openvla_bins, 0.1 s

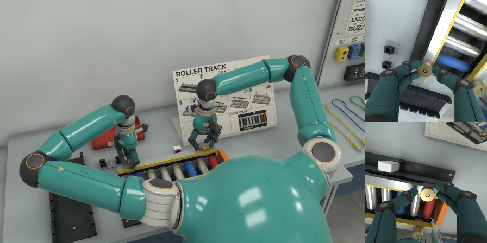R 73 82 1339, -2 78 63, 84 -33 44, 34, tips 0 -25 145, 12 23 145, -12 29 146. L -182 138 1266, -2 78 63, 60 51 -62, 19, tips 0 19 145, 12 -18 146, -12 -17 146. Base. Camera 1003, 0 -78 -62

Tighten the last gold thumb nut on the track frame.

128 128 128 128 128 128 74 128 128 128 128 127 128 128 128 128 128 128 128 128 128 128 9 128 128 128 128 128 128 128 128 128 128 128 128
